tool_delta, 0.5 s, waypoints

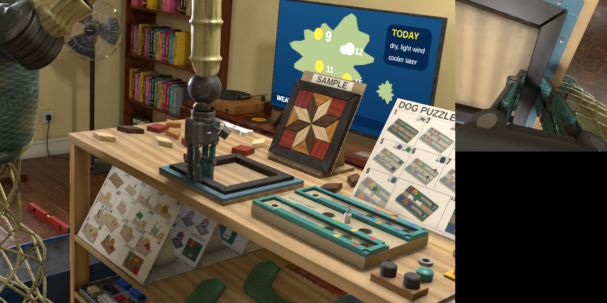R -37 545 1640, 0 100 0, -77 0 -64, 29. Base. Camera 1486, 2 28 96, 100 -7 0

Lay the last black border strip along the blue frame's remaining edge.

R500500500500500500511 B500500500
